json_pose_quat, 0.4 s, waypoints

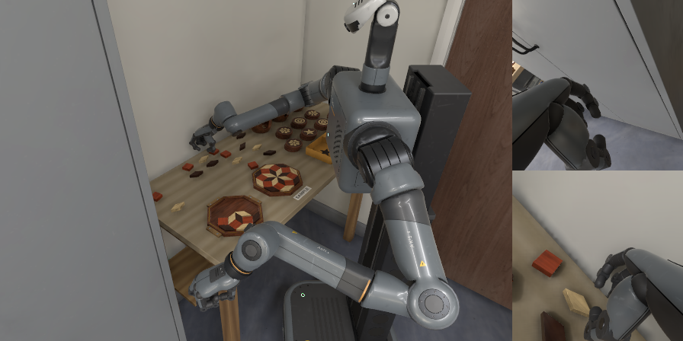R 574 -390 40, 1 0 -100, 91 -42 1, 15, tips 17 24 108, 26 68 109, 6 44 75, -13 40 66. L 446 364 106, 0 1 -100, -98 -18 -1, 13, tips 17 -26 108, 26 -67 109, 6 -44 74, -13 -40 67. Base. Camera 331 872 868, 2 -80 -59, -100 -1 -1
{"right": {"position": [0.574, -0.390, 0.040], "rotation": [0.002, 0.843, 0.539, 0.002], "gripper": 0.015, "thumb": [0.017, 0.024, 0.108], "index": [0.026, 0.068, 0.109], "middle": [0.006, 0.044, 0.075], "ring": [-0.013, 0.040, 0.066]}, "left": {"position": [0.446, 0.364, 0.106], "rotation": [0.005, -0.768, 0.641, 0.002], "gripper": 0.013, "thumb": [0.017, -0.026, 0.108], "index": [0.026, -0.067, 0.109], "middle": [0.006, -0.044, 0.074], "ring": [-0.013, -0.040, 0.067]}, "base": [0.000, 0.000, 0.000]}

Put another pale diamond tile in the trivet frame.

{"right": {"position": [0.578, -0.381, 0.008], "thumb": [0.017, 0.025, 0.108], "middle": [0.006, 0.043, 0.074], "ring": [-0.013, 0.041, 0.066]}, "left": {"index": [0.025, -0.067, 0.109], "middle": [0.006, -0.044, 0.075]}}
